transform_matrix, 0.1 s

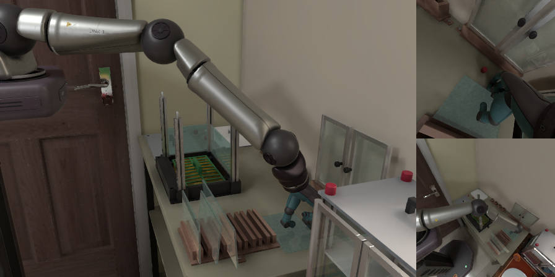R 662 -316 4, -17 0 -98, 98 0 -17, 19, tips 17 24 106, 17 72 109, 6 44 74, -10 40 66, -21 39 60. Base. Camera 245 -941 506, 27 90 -35, 96 -29 -1
matrix: 0.004 0.985 -0.173 0.662 1.000 -0.004 -0.001 -0.316 -0.002 -0.173 -0.985 0.004; gripper: 0.019; thumb: 0.017 0.024 0.106; index: 0.017 0.072 0.109; middle: 0.006 0.044 0.074; ring: -0.010 0.040 0.066; little: -0.021 0.039 0.060
base: 0.000 0.000 0.000

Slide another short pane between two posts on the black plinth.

matrix: 0.004 0.984 -0.176 0.660 1.000 -0.005 -0.001 -0.317 -0.002 -0.176 -0.984 0.007; gripper: 0.016; index: 0.018 0.065 0.106
